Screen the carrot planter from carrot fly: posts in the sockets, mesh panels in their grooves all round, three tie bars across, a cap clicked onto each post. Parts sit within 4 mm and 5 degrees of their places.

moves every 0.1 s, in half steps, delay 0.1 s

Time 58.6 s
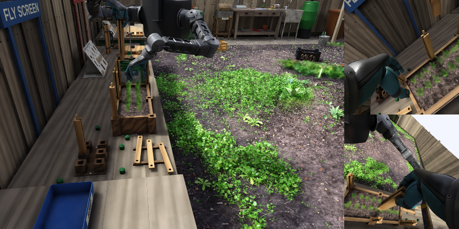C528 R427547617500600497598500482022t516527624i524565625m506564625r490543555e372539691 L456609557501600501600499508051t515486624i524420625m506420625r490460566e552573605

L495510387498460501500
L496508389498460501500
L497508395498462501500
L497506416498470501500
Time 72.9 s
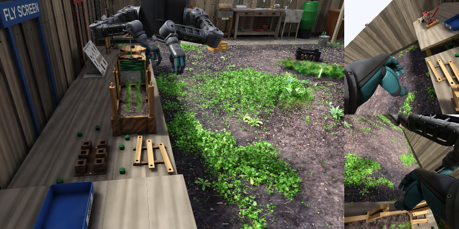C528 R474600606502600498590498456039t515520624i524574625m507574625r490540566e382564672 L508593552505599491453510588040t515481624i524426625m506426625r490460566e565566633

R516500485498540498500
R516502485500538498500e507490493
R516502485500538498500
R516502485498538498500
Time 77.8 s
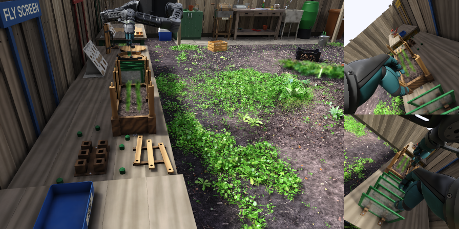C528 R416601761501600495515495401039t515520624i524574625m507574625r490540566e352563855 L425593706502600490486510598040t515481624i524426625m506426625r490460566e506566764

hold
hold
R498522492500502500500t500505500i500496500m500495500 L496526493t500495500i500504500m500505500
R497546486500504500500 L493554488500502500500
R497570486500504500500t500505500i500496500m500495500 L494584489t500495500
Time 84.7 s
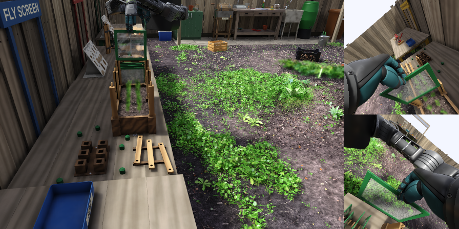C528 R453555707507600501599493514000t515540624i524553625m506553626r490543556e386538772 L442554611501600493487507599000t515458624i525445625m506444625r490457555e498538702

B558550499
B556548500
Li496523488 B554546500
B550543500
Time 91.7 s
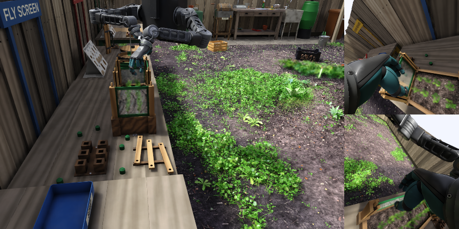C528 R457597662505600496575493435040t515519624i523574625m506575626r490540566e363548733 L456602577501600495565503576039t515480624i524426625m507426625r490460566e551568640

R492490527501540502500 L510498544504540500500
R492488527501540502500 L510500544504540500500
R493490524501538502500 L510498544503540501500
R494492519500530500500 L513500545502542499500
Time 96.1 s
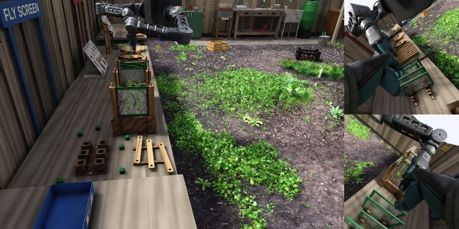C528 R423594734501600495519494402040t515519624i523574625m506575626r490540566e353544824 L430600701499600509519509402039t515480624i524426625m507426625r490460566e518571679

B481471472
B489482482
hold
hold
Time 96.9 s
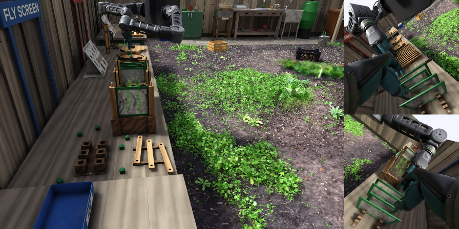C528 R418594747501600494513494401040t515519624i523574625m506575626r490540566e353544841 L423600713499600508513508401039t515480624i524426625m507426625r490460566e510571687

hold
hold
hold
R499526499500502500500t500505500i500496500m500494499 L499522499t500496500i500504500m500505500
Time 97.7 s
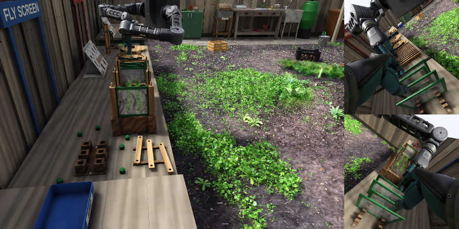C528 R417609747500600495511495401030t515524624i523570625m506568625r490540566e353553840 L422612713499600509513509401030t515476624i524431625m507432625r490460566e510575688

R500612500t500503500i500496500m500496500e507562501 L500602500t500497500i500504500m500505500
R501610499t500503500i500496500m500496500e511560496 L500600500t500496500i500504500m500505500
R501606499t500504500i500496500m500496500e511564502 L500594500i500504500m500505500
R501586499499500499500i500496500m500496500e513550501 L500574500t500496500i500504500m500505500
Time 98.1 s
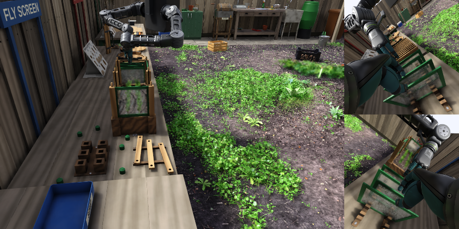C528 R418631747500600495512495401022t515528624i523565625m506563625r490540566e355565840 L423632713499600508513508401020t515472624i524436625m507438625r490460566e510581691

R500564500t500504500i500496500m500496500 L500554500t500496500i500504500m500505500
R499534499t500504500i500496500m500496500 L501528499t500496500i500504500m500505500
R499512499500500500500t500504500i500496500m500496500 L500510500t500496500i500504500m500505500
R500500500t500504500i500496500m500496500 Lt500496500i500504500m500505500
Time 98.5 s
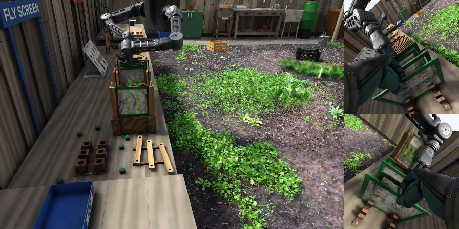C528 R418640747501600495512495401012t515532624i523560625m506558625r490540566e357570840 L423640713499600508513508401010t515468624i524441625m507444625r490460566e510583692

Rt500504500i500496500m500496500 Lt500496500i500504500m500505500
Rt500504500i500496500m500496500 Lt500496500i500504500m500504500
R500500500t500504500i500495500m500496500 Lt500498500i500504500m500501500
Rt500504500i500495500m500496500 Lt500501500i500505500
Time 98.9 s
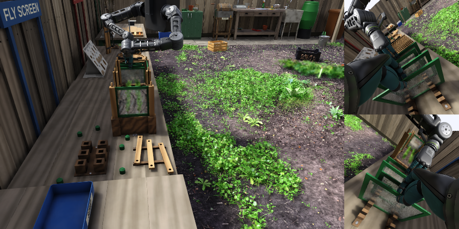C528 R418640747501600495512495401004t515536624i523555625m506554625r490540566e357570840 L423640713499600508513508401003t515465625i524445625m507447626r490460566e510583692

R500496500t499500500m501500500 L500496500t500498500i500502500m499502499
R500476500t502518493i498493497m500492496r500500499 L500476500t502480493i498507497m499511495r500500499
R500452500t504536481i496485492m499484490r500500497 L500450500t504463481i496515492m498519489r500500497
R499430499t507547469i495478487m498478485 L499428499t507453470i494521488m497524484
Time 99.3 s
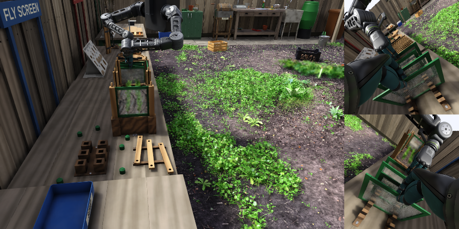C528 R418636747501600495512495401000t515538624i523553625m506553625r490540565e356568840 L423635714498600508513508401000t516463624i524448625m507448626r490460565e510582691

R496422499500498500500t507544471m498478485r500500497 L498424496500498500500r500500497
R486420498501490501500i496477487m499477485r500500497e485436505 L487424491500492500500m497525483r500500497
R471422493501480501500e484424509 L472430483501484499500i493522488e484476488
R455424487503470500500r500501497 L451432470500474497500r500500497
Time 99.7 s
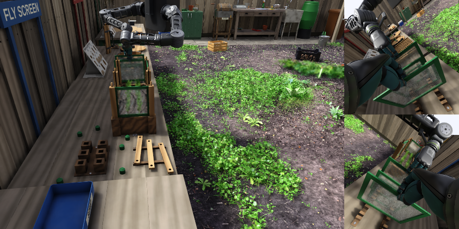C528 R415620746501600495518495402000t515540623i523553625m506553625r490540561e353556841 L420620712498600508519508402000t516461624i524448625m506449626r490460561e510578689

R446426482503464500500 L440432463499466499500
R444426482503462500500r500501497 L432430459499462499500r500499497
R445424483501460499500 L431428457500460500500
R444424482501460499500 L432426456500460500500
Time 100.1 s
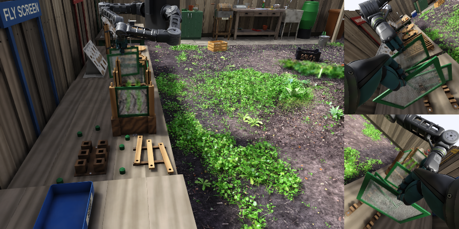C528 R404605743502600496542496409000t515540623i524553625m506553625r490541558e352544845 L407606704498600507542507410000t516461624i524448625m506449625r490459558e502574688

R445424481500458500500r500501498 L436426454497460500500i494523487r500499498
R446424482500458500500 L447426451497460500500
R446424482500458500500 L460424446499460501500
R444424482501460499500 L478422440499460501500e495462490
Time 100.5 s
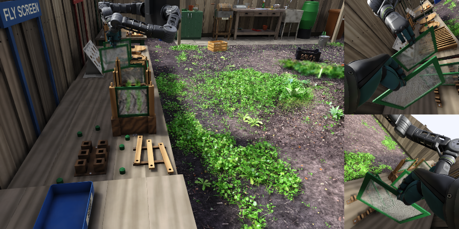C528 R393589739503600497565495425000t515540623i524553625m506553625r490542556e352544844 L396592694496600505565506425000t516461624i523448625m506449625r490458556e495569687

R445426481501460499500 L492420434499460501500e502458489
R445424481500460500500 L506420427500460500500e515458489
R445424481500460500500 L515420425500460500500
R444424482500460500500 L524418425499460501500
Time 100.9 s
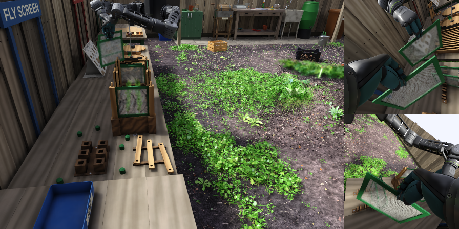C528 R382574736505600498584494445000t515540623i524553625m506553625r490542556e355542834 L396576680495600504584506446000t516461624i523448625m506449625r490458556e497561685

R442424481500460500500 L525418423499460501500
R445426481500462500500 L527420425500462500500
R446430482500464500500 L524424428500464500500
R457444486500472500500 L519438442500472500500t506456472r500499500
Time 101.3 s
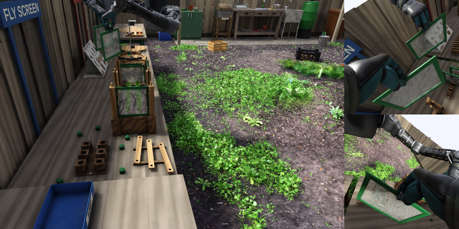C528 R371560732507600498595493470000t515540623i524553625m506553625r490542556e364535819 L401560665494600502595507470000t516461624i523448625m506449625r490458556e500554684

R470460489499480501500 L513456461499480501500
R484482497500490503500 L506480481500490500500
L504492493500496500500
R497500500501500501500
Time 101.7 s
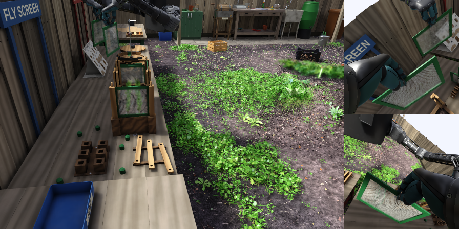C528 R367554731507600498597493479000t515540623i524553625m506553625r490542556e370531812 L403554660493600502597507479000t515461624i523448625m506449625r490457556e500551683

hold
hold
hold
B502503502
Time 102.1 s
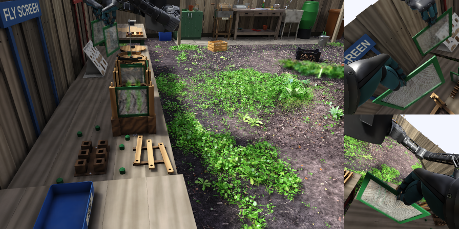C528 R367554731507600499597493479000t515540623i524553625m506553625r490542556e370531812 L403554660493600502597507479000t515461624i523448625m506449625r490457556e500551683

B506511509
R501500499 B512522520
B519534531
Rt507542473m498476484r500501500 B526543539
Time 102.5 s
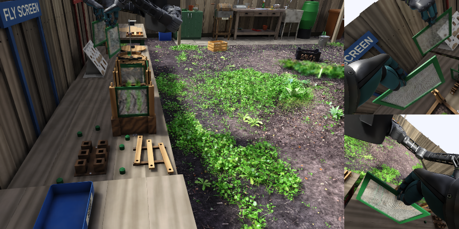C528 R373555718507600499598493483000t515540623i524553625m506553625r490542556e372531799 L412554648493600501598507483000t515461624i523448625m506449625r490457556e508551676

L500498497 B532551546
B537555551
B540556553
B541554552
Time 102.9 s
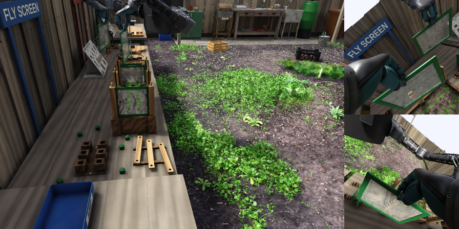C528 R390554679507600500600493497000t516540623i524553625m506553625r490543556e378531759 L438554615493600500600507497000t515461624i523448625m506449625r490457556e529551656

B540549549
B538542544
Lt505457472 B533534537
B525525528
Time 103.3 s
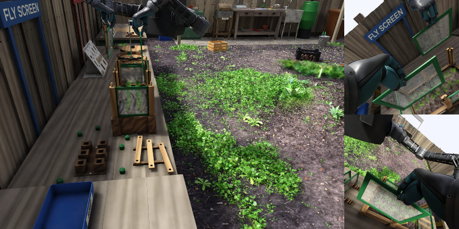C528 R407554645507600501599493509000t516540623i524553625m506553625r490543556e385531723 L463554588493600499599507509000t515461624i523448625m506449625r490457556e548551640

B515515517
hold
hold
hold
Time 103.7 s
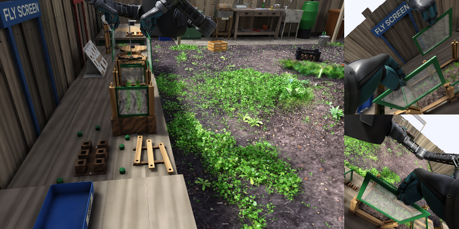C528 R411554638507600501599493512000t516540623i524553625m506553625r490543556e387531715 L469554582493600499599507512000t515461623i523448625m506449625r490457556e553551637

hold
hold
hold
hold
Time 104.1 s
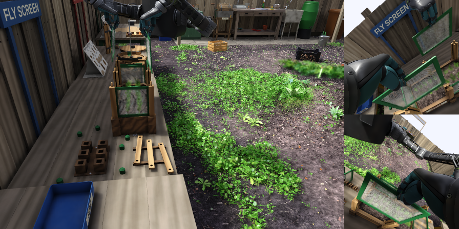C528 R411554638507600501599493512000t516540623i524553625m506553625r490543556e387531715 L469554583493600499599507512000t515461623i523448625m506449625r490457556e552551637

R498516501499500494500 L504516500499504503500
R499532503499500489500 L506532499498506505500
R497544504498500488500 L509546500498506505500
R499542503497498490500 L507544501498506505500
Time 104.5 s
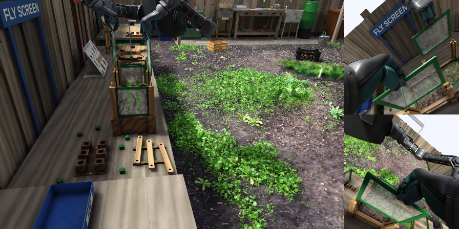C528 R411560639512599500599488512000t516540623i524553625m506553625r490543556e384536716 L470559583491600499599510509000t515461623i523448625m506449625r490457556e555554638

R498542501 L506542499
R501542502 L502540499
R501536502 L500536500
R500528500 L500530500
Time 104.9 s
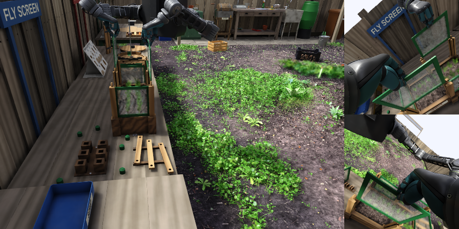C528 R411568639514599499598486513000t516540623i524553625m506553625r490543556e381541718 L471568582489599498599511507000t515461623i523448625m506449625r490457556e558558639

R500522500 L500522500
R502518499 L500518500
R500510500 L500512500
hold
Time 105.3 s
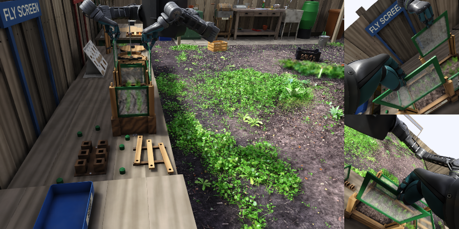C528 R411572639514599499598486513000t516540623i524553625m506553625r490543556e380543718 L471571582489599498599511507000t515461623i523448625m506449625r490457556e559559640

hold
hold
Lt504457473
hold
L498498501
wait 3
R500526500e495506503 L500526500
